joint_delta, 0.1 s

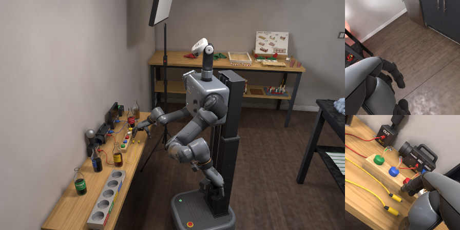R joints -23 23 -27 127 -22 -69 54, 415 -237 57, 8 -2 -100, 93 -36 8, 96, tips 17 -13 122, 29 103 124, 6 107 125, -13 40 67. L joints 47 0 74 114 -70 -104 61, 258 581 250, 26 3 -96, 85 -49 21, 10, tips 17 -28 108, 26 -65 109, 6 -44 75, -13 -41 67. Torso joints 717. Base. Camera 631 1294 1084, -24 -84 -49, -96 28 1

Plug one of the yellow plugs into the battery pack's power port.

R505488497487486496512500t499500501i501503499m500500500r500500500 L500500500499500500500501t500500500i500500500m500500500r500500500 B500500500
